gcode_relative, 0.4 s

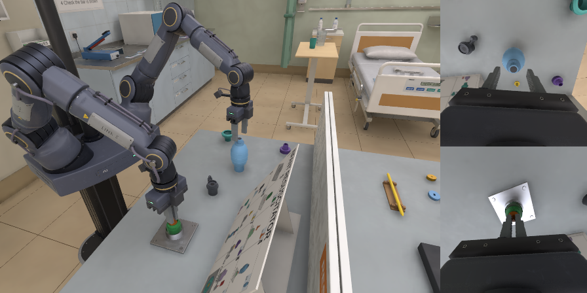R 542 -87 76, 0 -1 -100, -6 100 -1, 7. L 523 295 168, 0 0 -100, -6 100 0, 58. Base. Camera 967 -387 625, -53 66 -53, 80 60 -3

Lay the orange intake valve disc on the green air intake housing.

T1 G91 G1 X0.1 Y-0.2 Z-5.5 A0.0 B0.0 C0.0 S7.6
